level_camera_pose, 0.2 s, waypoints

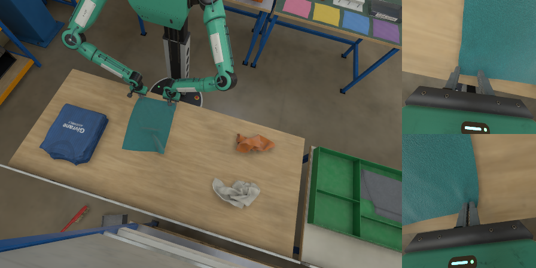R -329 1299 797, 0 100 0, -96 0 28, 4. L -106 1288 748, 1 100 0, -98 1 22, 39. Base. Camera 2123, 7 93 37, 100 -8 0
R418825449500600500404500528004 L473822437501600500402501522039 B500500500

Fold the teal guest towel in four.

R418825449500600500404500528005 L473826438500600500402500519039
